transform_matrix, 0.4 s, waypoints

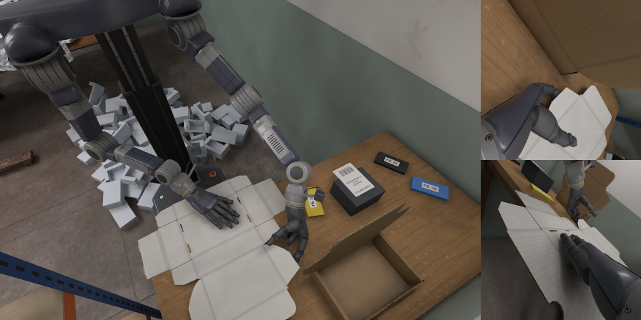R 483 64 797, 24 14 -96, 83 48 28, 32, tips 56 104 74, 27 146 94, 5 157 97, -17 147 95, -39 121 87. L 737 177 895, 32 -92 -25, -57 -39 73, 89, tips 15 4 125, 24 -100 125, 6 -99 126, -10 -40 66, -22 -39 59. Base. Camera 913 19 1643, -57 22 -79, 45 89 -8
right matrix: -0.504 0.828 0.244 0.483 0.864 0.485 0.139 0.064 -0.003 0.280 -0.960 0.797; gripper: 0.032; thumb: 0.056 0.104 0.074; index: 0.027 0.146 0.094; middle: 0.005 0.157 0.097; ring: -0.017 0.147 0.095; little: -0.039 0.121 0.087
left matrix: 0.762 -0.565 0.316 0.737 0.089 -0.392 -0.916 0.177 0.641 0.726 -0.249 0.895; gripper: 0.089; thumb: 0.015 0.004 0.125; index: 0.024 -0.100 0.125; middle: 0.006 -0.099 0.126; ring: -0.010 -0.040 0.066; little: -0.022 -0.039 0.059
base: 0.000 0.000 0.000

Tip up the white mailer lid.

right matrix: -0.503 0.839 0.208 0.482 0.864 0.488 0.121 0.063 0.000 0.241 -0.971 0.786; gripper: 0.017; index: 0.027 0.143 0.098; middle: 0.004 0.152 0.103; ring: -0.018 0.143 0.099; little: -0.040 0.123 0.085
left matrix: 0.763 -0.569 0.308 0.738 0.088 -0.380 -0.921 0.176 0.641 0.729 -0.240 0.895; gripper: 0.086; thumb: 0.015 0.001 0.125; index: 0.024 -0.099 0.125; middle: 0.006 -0.097 0.126; little: -0.021 -0.040 0.059
